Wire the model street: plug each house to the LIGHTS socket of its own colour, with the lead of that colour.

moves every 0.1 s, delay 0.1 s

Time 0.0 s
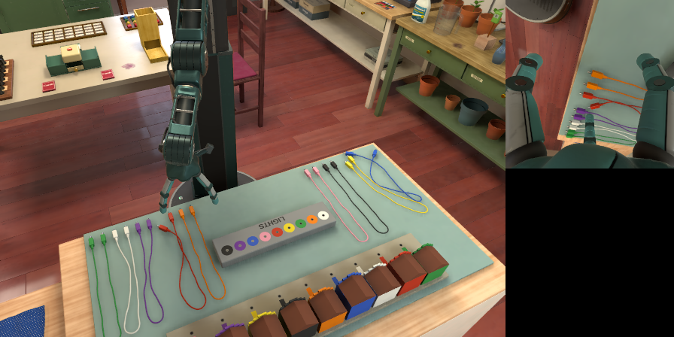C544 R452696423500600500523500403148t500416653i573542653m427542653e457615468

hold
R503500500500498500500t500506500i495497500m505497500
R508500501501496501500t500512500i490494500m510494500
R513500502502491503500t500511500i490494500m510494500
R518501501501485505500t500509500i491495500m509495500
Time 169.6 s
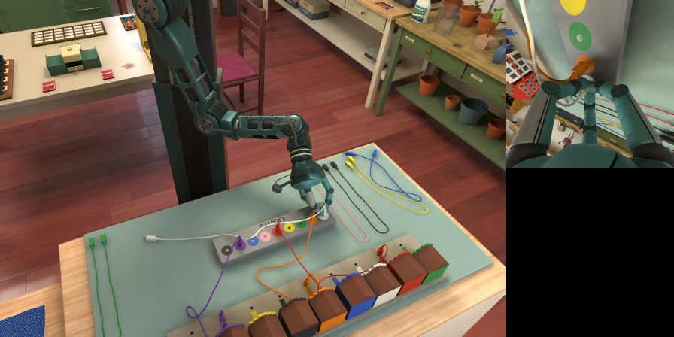C544 R547701414539586467523526594001t500488651i501500648m488507651e468665473

hold
R500499499t500518490i483490486m523486484
R500500500t500508495i496498495m513493492
Rt500496500i511506502m499500499
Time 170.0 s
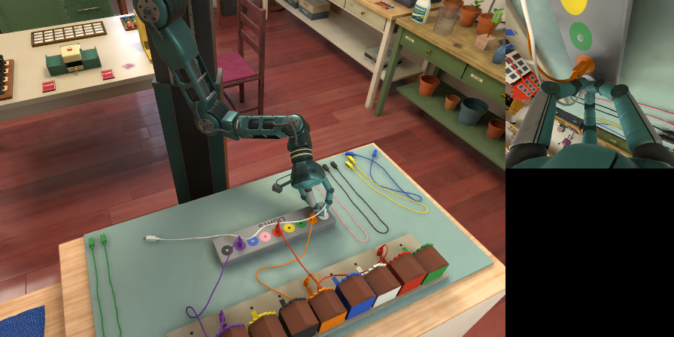C544 R547701413538586467523526594001t500488651i501500649m488507651e468665473

R500499500t500492501i517510504m494503501
R499497500t500492501i519511505m494504501
R499496500t500493501i511506503m494503501
R499497500t500496501i503502501m498501501
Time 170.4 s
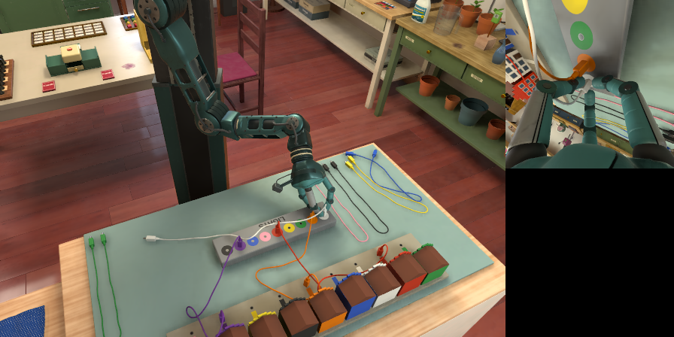C544 R547700413539586467523526594019t500481652i514508652m484509652e468665473

R500498500
hold
hold
Rt500502500
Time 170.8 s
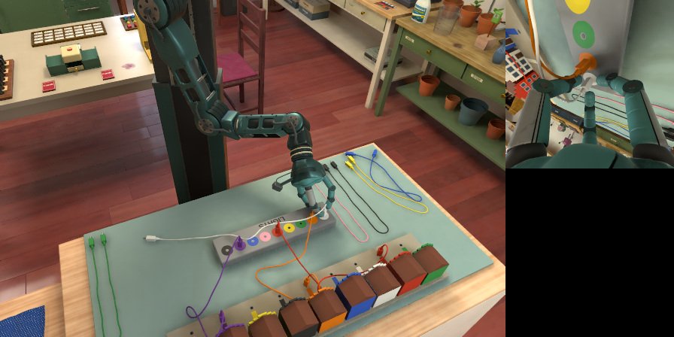C544 R547699413539586467523526594025t500478653i518510653m482510653e468665473

hold
R499499500
R498492501501501498500
R498485503503504495500
R497478504505509490500
R496474504507513485500
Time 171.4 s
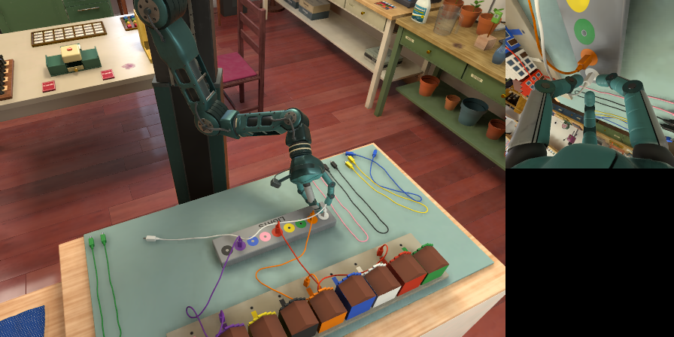C544 R547695414542585467528522593024t500479653i518510653m482510653e468665473

R495471503507517481500
R495470503507519479500
R494470503506520478500
R493472504505521479500
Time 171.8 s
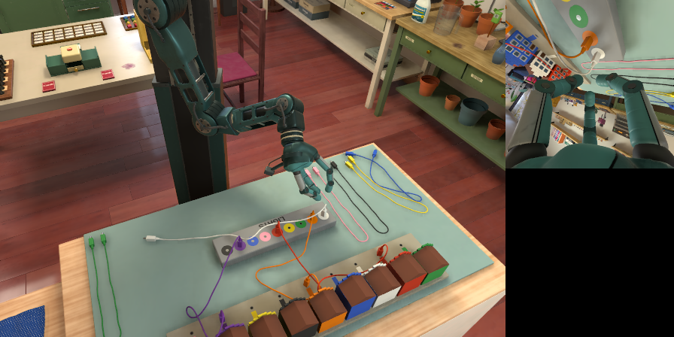C544 R545682416556574463554501584024t500479653i518510653m482510653e466666473

R490475504504521479500
R487477503504521478500
R482482502503522478500
R479486502502522479500
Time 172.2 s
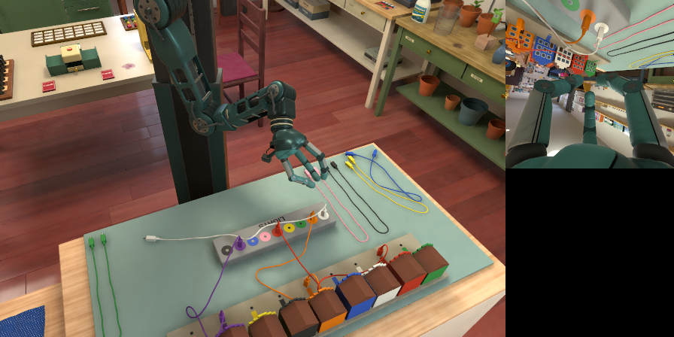C544 R540671417564558449573475563024t500479653i518510653m482510653e463667475

R476492501501522479500
R474498499500522478500
R473502498500522478500
R473504498500522479500
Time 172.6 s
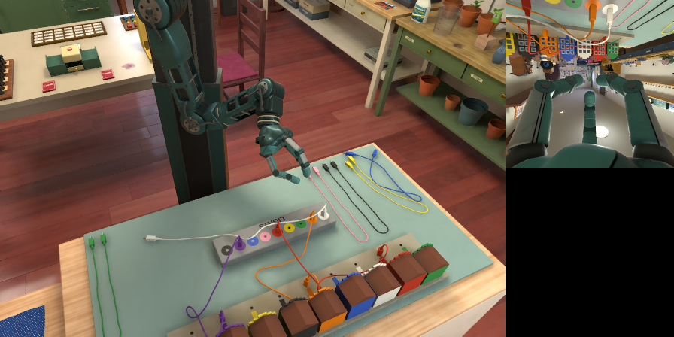C544 R530668416559539430578450538024t500479653i518510653m482510653e455669479

R473506497499522479500
R474507496499522479500
R474508496499522479500
R475508496498523479500
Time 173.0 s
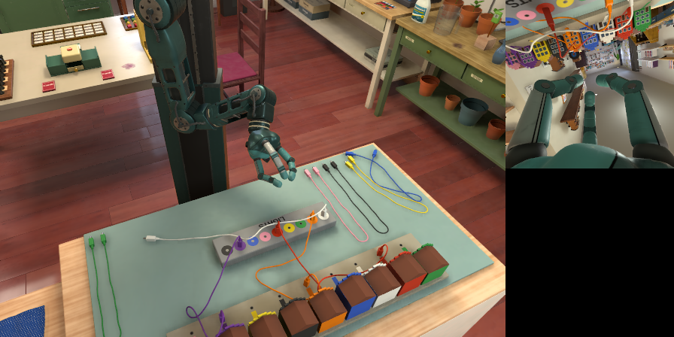C544 R518670414543523413567428515024t500479653i518510653m482510653e447670482

R475509495498523479500
R475509494498523479500
R475509493497523479500
R475509493497523479500
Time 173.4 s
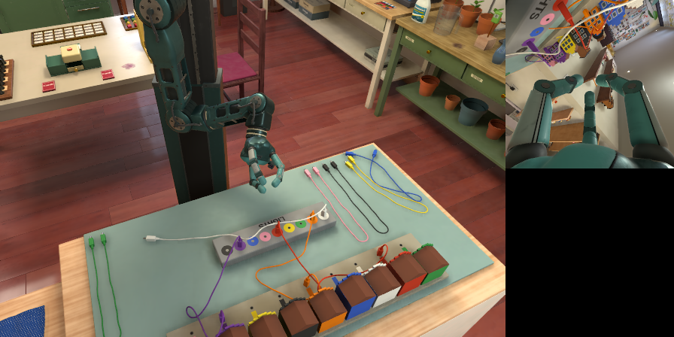C544 R507674412517510402544410498024t500479653i518510653m482510653e443670483

R475509493497523480500
R475509493496523480500
R476509493496524480500
R476509493496524480500
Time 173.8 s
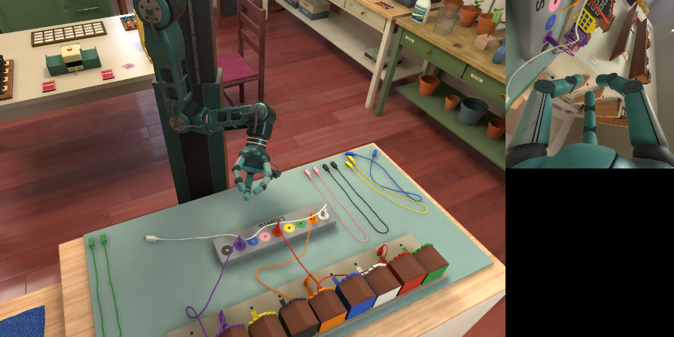C544 R495677408486505401514401493024t500479653i518510653m482510653e444670482

R475509492495524480500
R475509492495523480500
R475509492495523481500
R475509492495524481500
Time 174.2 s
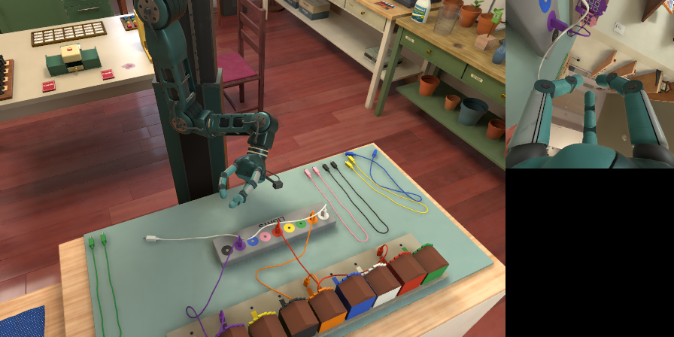C544 R484681405455507411484401500024t500479653i518510653m482510653e447670481

R475509491494524481500
R475508491494523481500
R475508492494523482500
R475508491493524482500
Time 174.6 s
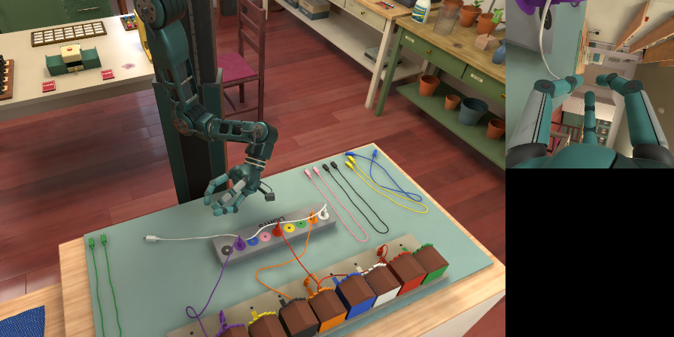C544 R473685402430517430461410518024t500479653i518510653m482510653e449670478

R474509491493524482500
R474509491493524482500
R474508491493524483500
R473508491493524483500
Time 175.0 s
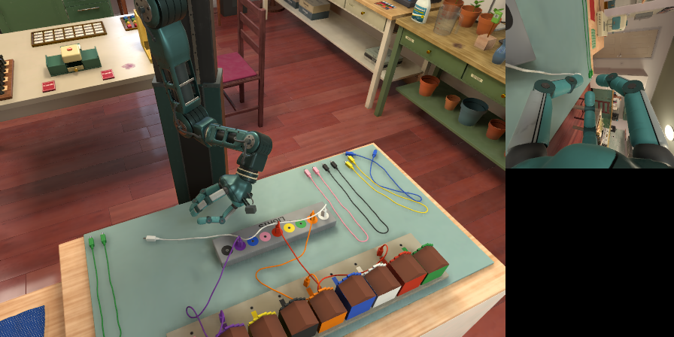C544 R462689399416532456449425542024t500479653i518510653m482510653e451669474

R473509491492524483500
R473509491492524483500
R473509492491524484500
R474509492491524484500
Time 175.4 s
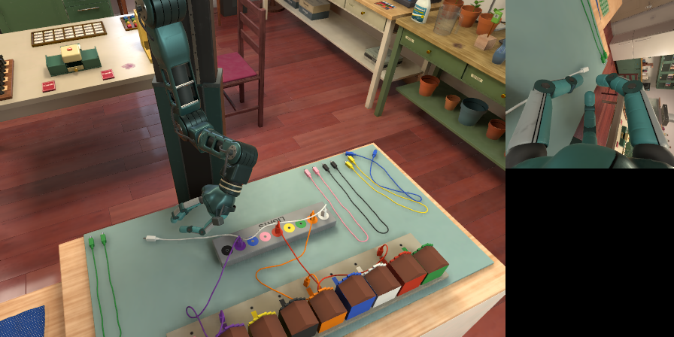C544 R451693396414547479452441565024t500479653i518510653m482510653e451668470

R476510493492522485500
R478511494493519487500
R483512497495514491500
R487512499497509495500
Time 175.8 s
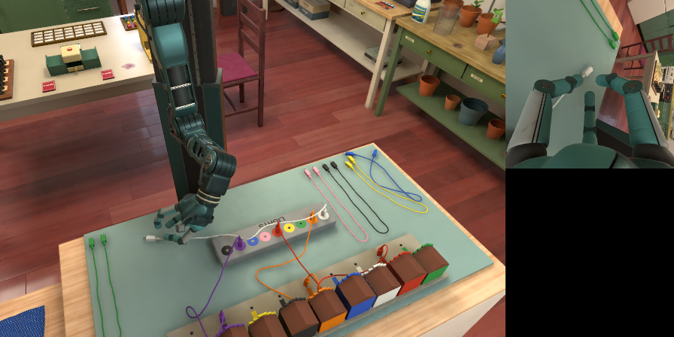C544 R440699393425566501467460586024t500479653i518510653m482510653e450668466

R492510500498504498500
R495507501499501499500
R498504501
hold
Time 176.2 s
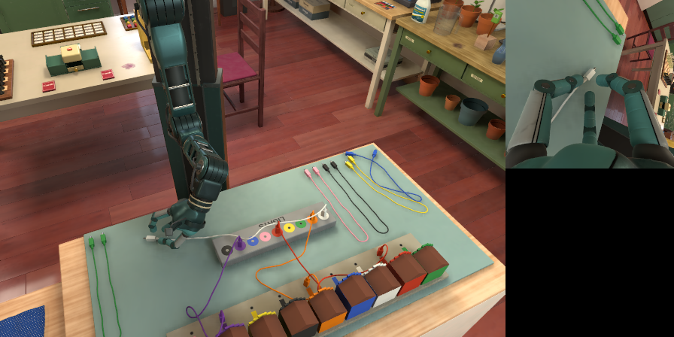C544 R437703393427568504471463588024t500479653i518510653m482510653e448668466

hold
hold
R495500500500499503500
R489501501500498506500
R486505501500497509500
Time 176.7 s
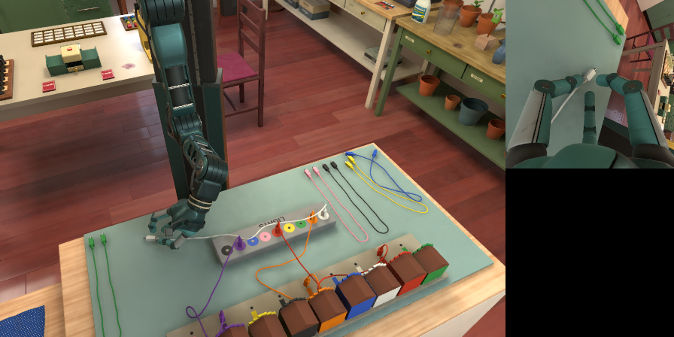C544 R437703393426567504470463588024t500479653i518510653m482510653e448668466

R486508501500497509500
R490509501500498508500
R495509500500498505500
R498507500
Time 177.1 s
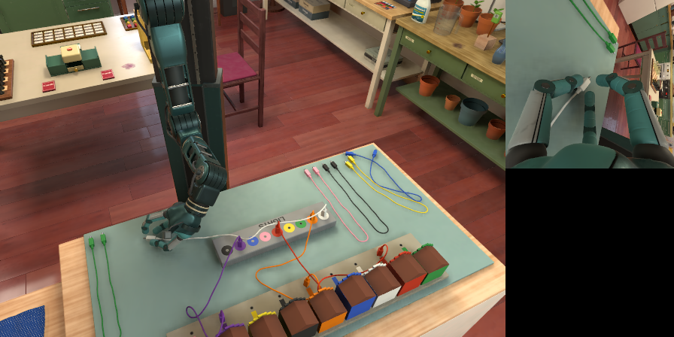C544 R431705394418558501472459587024t500479653i518510653m482510653e447669469

R499505500500500501500
hold
hold
Rt500503500i497499500m503498500
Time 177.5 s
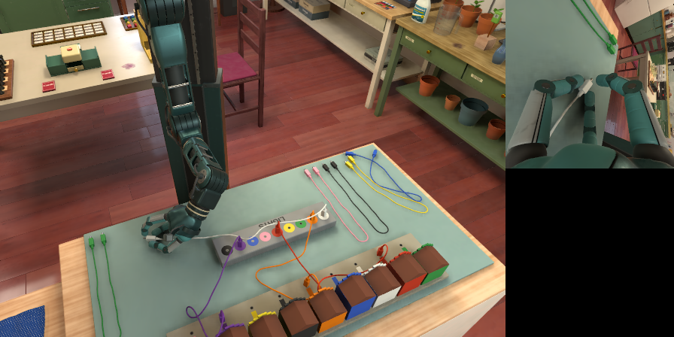C544 R430707393417555500472459587024t500480653i518510653m482510653e447669469

Rt500505500i496497500m505497500
Rt500505500
Rt500505500i495497500m505497500
Rt500505500i495497500m505497500
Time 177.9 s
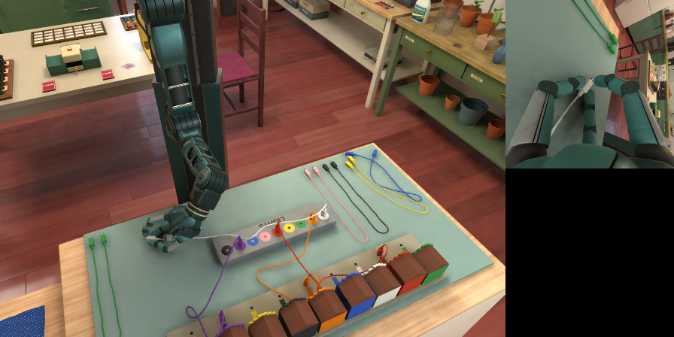C544 R430707393417556500472459587016t500484653i514508653m486508653e447669469

Rt500500499i495497500m501499499
Ri495497500
Rt500500499i495497499
Ri495497499
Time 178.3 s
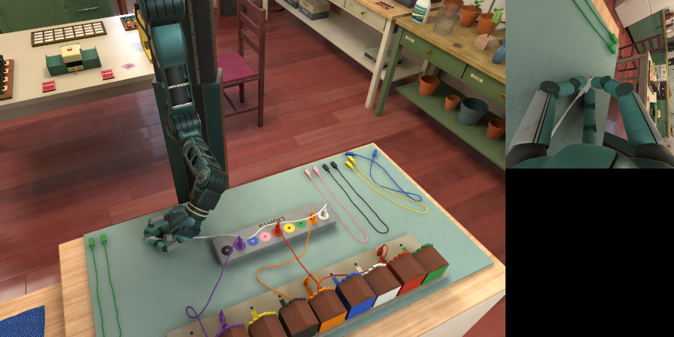C544 R430707394417556500472459587011t500485652i509505653m487508653e447669469

R500500500t500502499i497498498m505497498
Rt500506498i495497496m509495496
Rt500509496i492495494m512493494
hold
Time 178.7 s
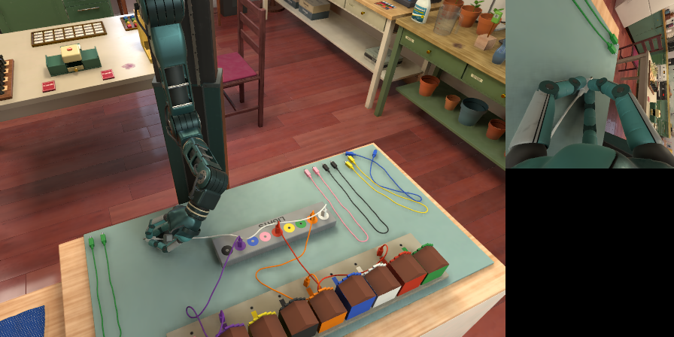C544 R430708394417556500472459587005t500485652i504502651m488507652e447669469

R501496500i495497497
R502492500
R505484500t500506497i499499499m508495496
R506478500
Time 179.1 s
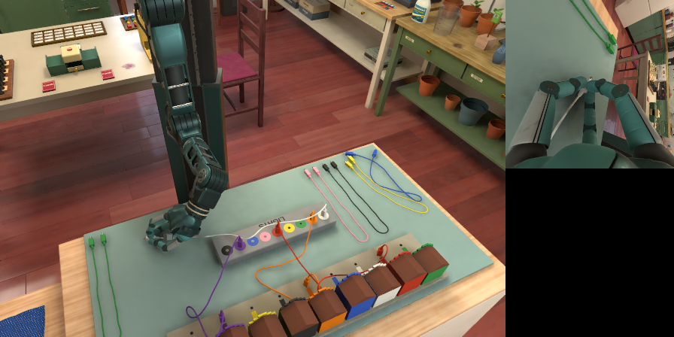C544 R431706393417556500472459587003t500486652i502501649m489507652e447669469

R506477500i499499500m508495496
R505481500m508495496
R503489500
hold
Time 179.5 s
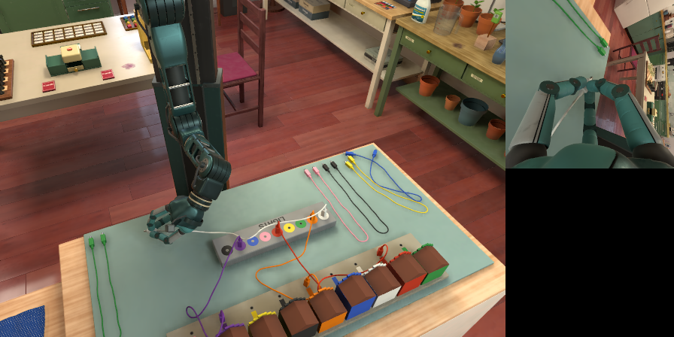C544 R433697394417556500472459587004t500486652i502501650m488507652e448668468

hold
hold
R504497498502498500500t500509496i495497497m511492494
R509493495505496501500t500510495i494496496m512492493
R514489494508491503500m512492493
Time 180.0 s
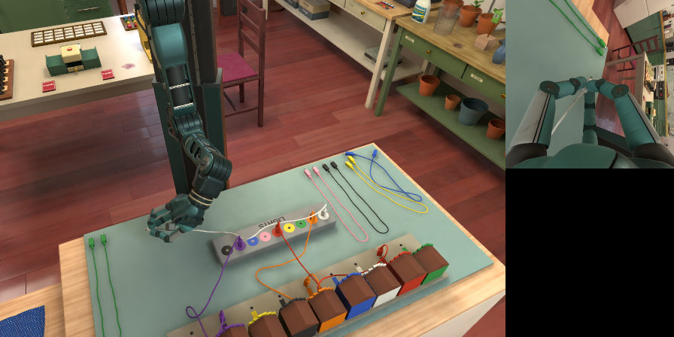C544 R434696393417556500472458586003t500486652i502501650m488507652e448668467

R518487494512486505500m512492493
R521484493514481506500i495497496m512491492
R523482493515477507500m512491492
R523480494515475508500m512491493
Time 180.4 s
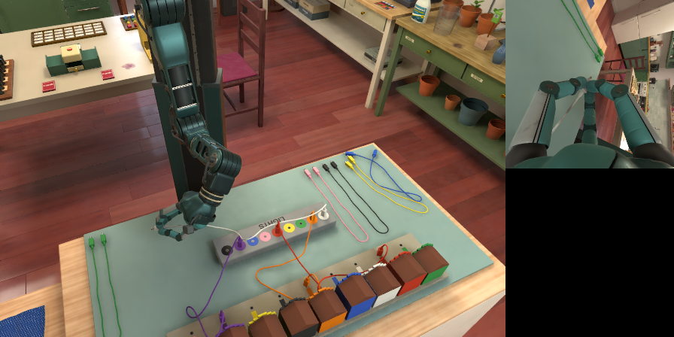C544 R441690390414551492460443572003t500486652i502501650m489507652e452667463

R523479494514474509500m511491493
R523479493513474509500m511491493
R523480493513473509500m511491493
R523481494512473510500i496497497m511491493
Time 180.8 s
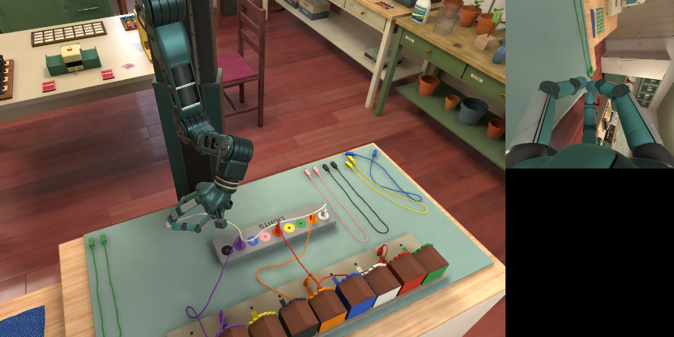C544 R451682387415543469447425540003t500486652i502501649m489507652e455666463

R524482494511473510500i496497497m511491493
R524483494509472510500i496497497m511491493
R524485494508472510500i496497497m511491493
R524488495508472510500i496497497m511491493
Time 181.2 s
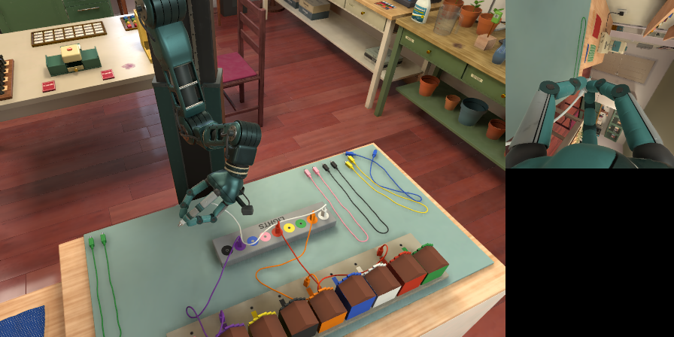C544 R462674384427539443449414506003t500486652i502501649m489507652e457666463

R525490494507472511500i496497497m511491493
R525493494506472511500i496497497m511490493
R526496495505472511500i496497497m511490493
R526497496504471511500i496497498m511490493
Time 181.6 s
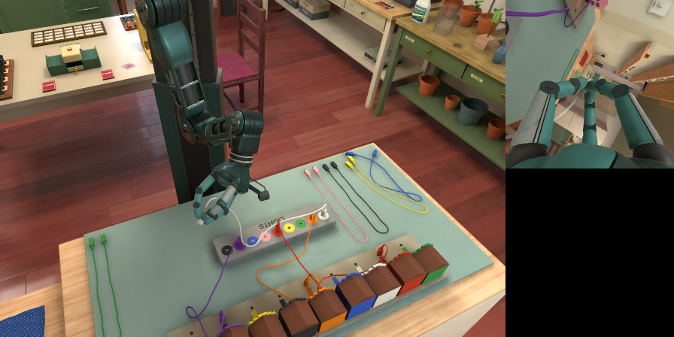C544 R473669381450536421467408479003t500486652i502501649m489507652e458666465

R526499497503471512500i496497498m511490493
R526500498503471512500i496496498m511490493
R527500498502471512500i496496497m511490493
R527500499501471512500i496496497m511490493
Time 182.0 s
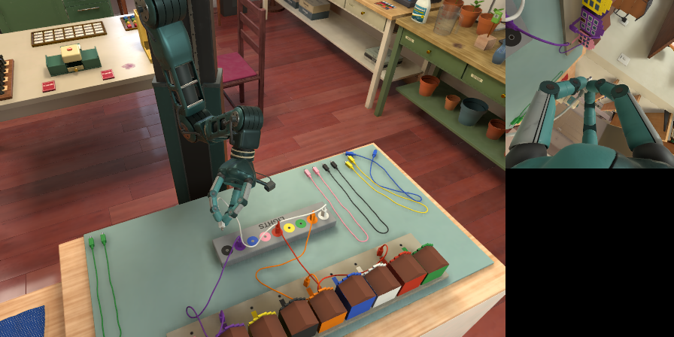C544 R485669380480534408495406466003t500486652i502501650m489507652e456667467

R527500500500472513500i496497497m511490493
R527500502499472513500i497497497m511490493
R528500502499472513500i497497497m511490493
R528501502499472513500t500510495i497497498m511490493
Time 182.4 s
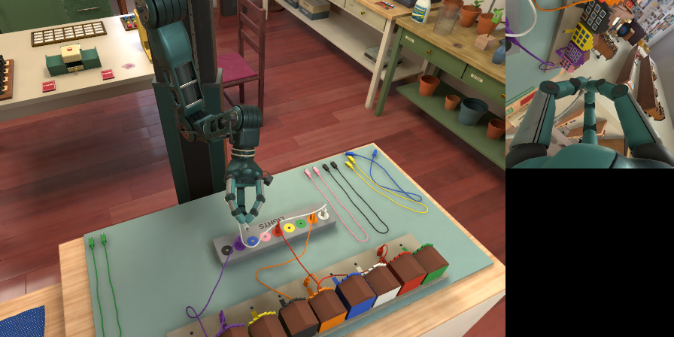C544 R497669380513534407526408470003t500486652i502501650m489507652e455668468

R528501502498472513500i497497498m511490493
R528500503497472514500i497497498m511490493
R529500503497472514500i497497498m511490493
R531500503496472514500i497497498m511489493
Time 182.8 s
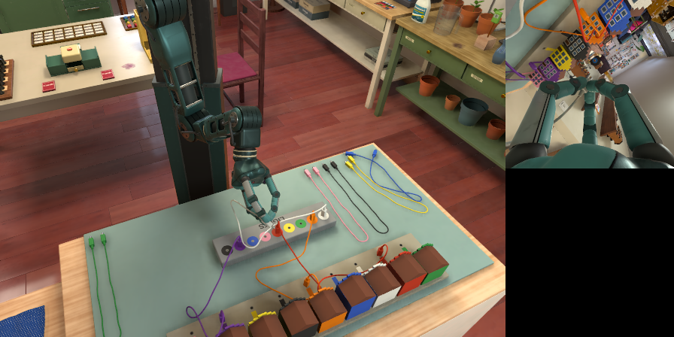C544 R510669381542536417552415489003t500486652i502501650m489507652e456667468

R531500502495473514500i497497498m511489493
R532500502495473515500t500511495i497497498m511489493
R533501502494473515500i497497498m511489493
R534500501493473515500i497497498m511489493
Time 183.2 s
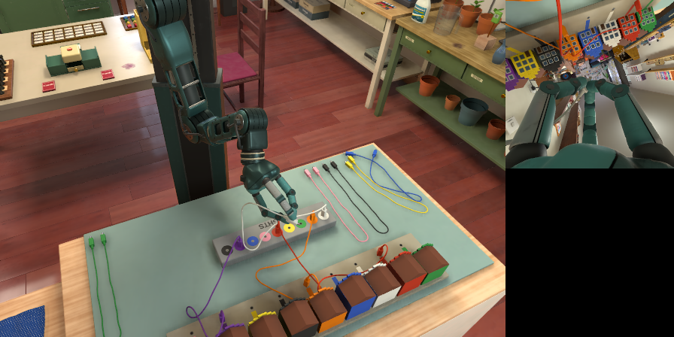C544 R524669383563543436567428518003t500486652i502501650m489507652e459666464

R535500499492474515500i497497497m511489492
R536500497491475515500i497497498m511489492
R536501495491475515500i497497498m511489492
R536501491490475516500t499512494i496496497m512488491
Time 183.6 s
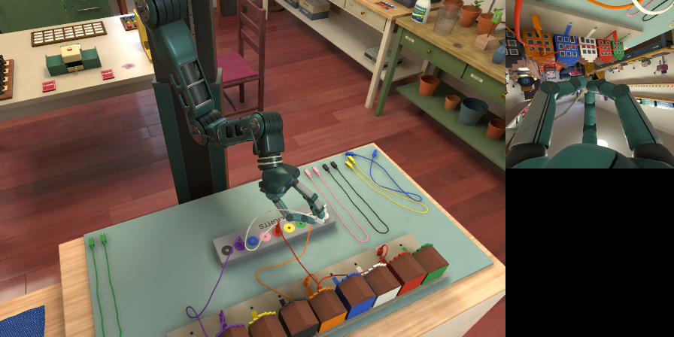C544 R539670383574552457567447552003t500486652i502501649m489507652e467662458

R536502488489476516500i489494493m517490490
R535505485488476516500t500514493i488493491m518490488
R532509483487477516500
R525518486486478516500
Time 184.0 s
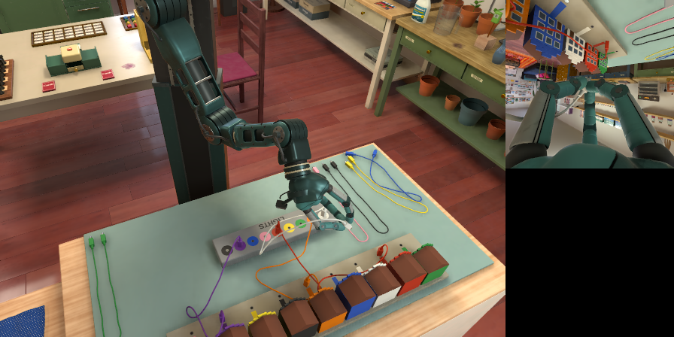C544 R554671379573564474553472580002t500486652i501501649m489506652e477654450

R517528491486479517500
R510534496485479517500
R506535499484480517500
R504533501485482515500
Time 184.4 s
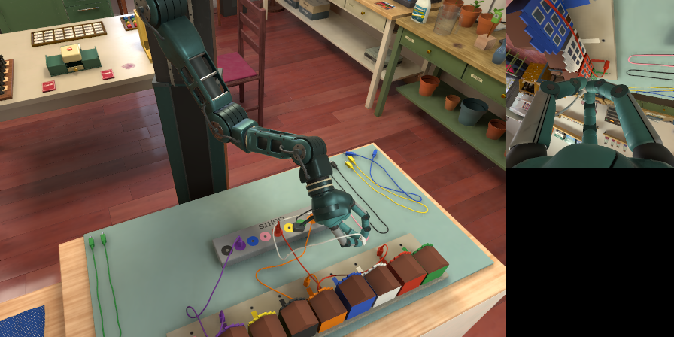C544 R563682375562576482527501596002t500486652i501501649m489506652e483649446

R503530502486485513500
R502526502489490509500
R501521502492494506500t500512494i491495494m515491491
R500514501495497502500t500509496i494496496m513493493
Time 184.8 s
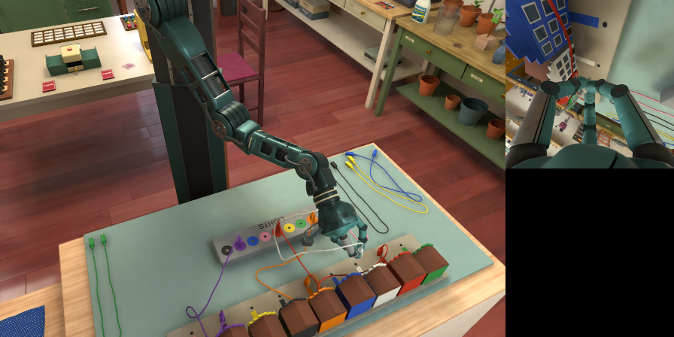C544 R564695375551583478503523597002t500486652i501501649m489506652e484649447

R499508501
R499503500
R500501500t500510495
hold
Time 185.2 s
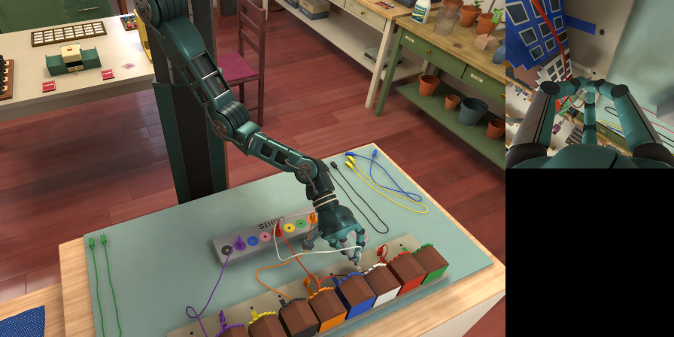C544 R564699376550583476500527596002t500486652i501501649m489506652e484650448

hold
R500501500501500503500
R499502500503500505500
R499502499504500505500
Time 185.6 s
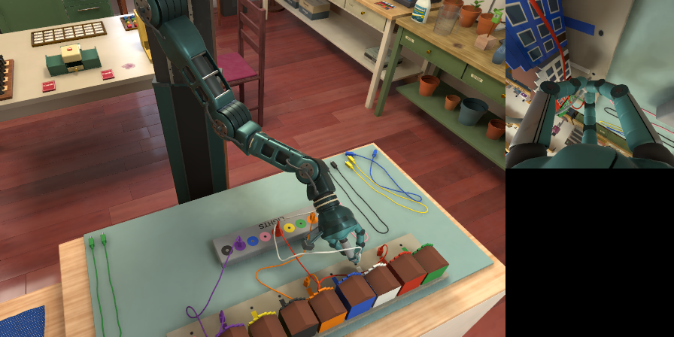C544 R564700376548584477500526596002t500486652i501501649m489506652e484649448

R499503499503500505500
R500504499502500504500
R500505501
R500503502
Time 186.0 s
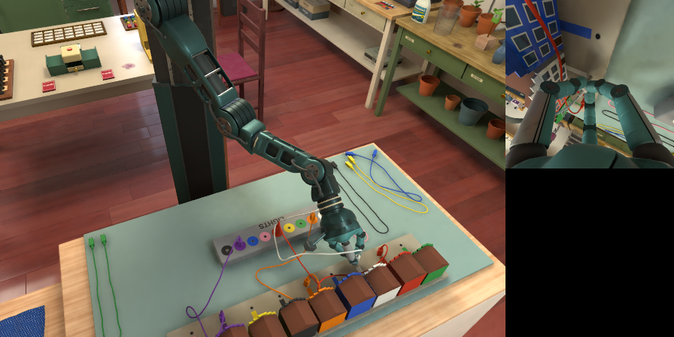C544 R563701375543588481498522597002t500486652i501501649m489506652e487646445

R500502502
R499502499
R498502497
R500502499t500511495i492495494m515491491
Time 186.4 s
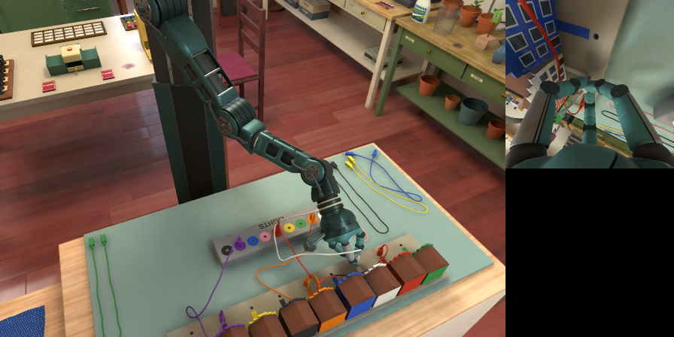C544 R563702376543588480498523597002t500486652i501501649m489507652e487645445

R502503502t500513494i490494493m517490490
R501503500t500514493i488493492m518489489
R500504498
R500505498
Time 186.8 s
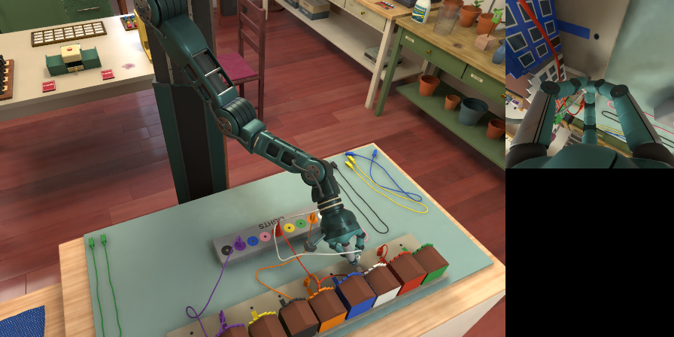C544 R563702376543588480498523597001t500486652i501500649m489506652e488645445

R501505499
R501505500
hold
hold
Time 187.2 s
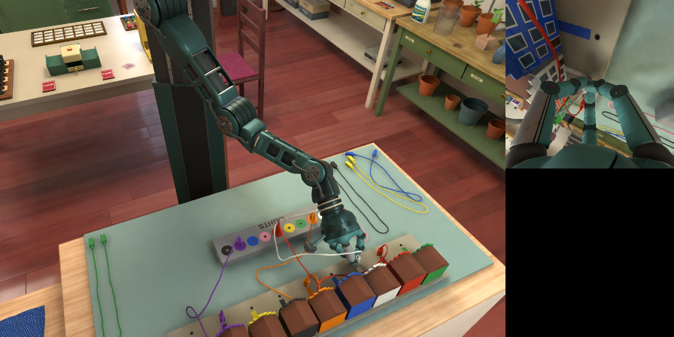C544 R564702375543588480498523597001t500486652i501500649m489506652e488644445

R500507500500500499500t500517491i485492488m522487485
R500509500t500518490i484491487m523487484
R499511500499500498500
R500512499499500498500
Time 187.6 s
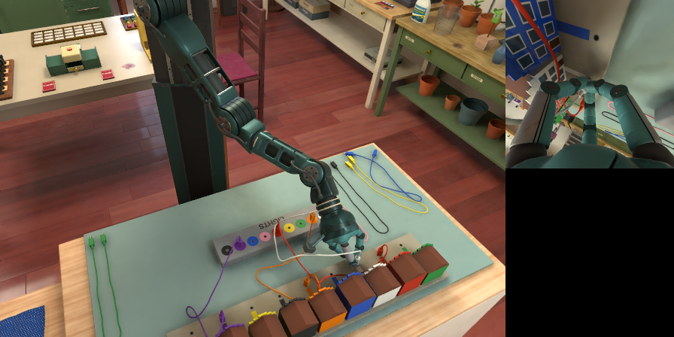C544 R563703376545587480499524597001t500487652i500500649m489506652e488645445

R501511498503500499500
R502510497507500502500
R503510497505500505500
R504510499500500507500
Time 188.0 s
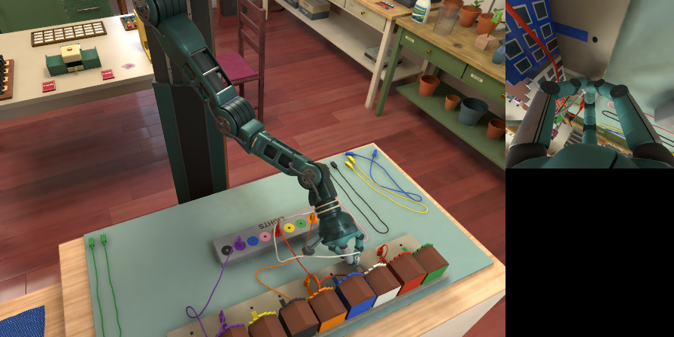C544 R563703375546587483499520598001t500487652i500500649m489506652e488644444

R503510501495500505500
R502511502494500502500
R501511501498500500500
R500511499503500499500
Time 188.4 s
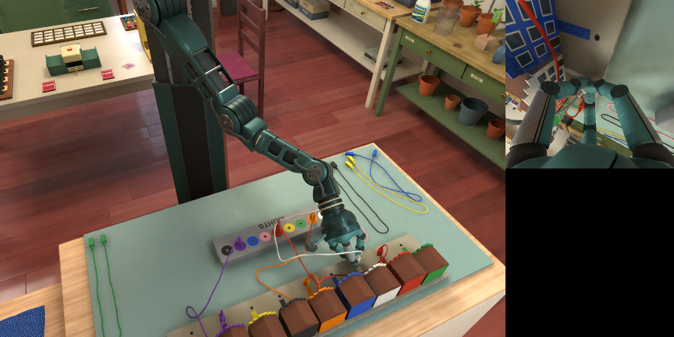C544 R564703376542588477498526596001t500487652i500500648m489506652e489644445

R500511498504500499500
hold
hold
R501511500500500499500t500519490i483490487m524486483
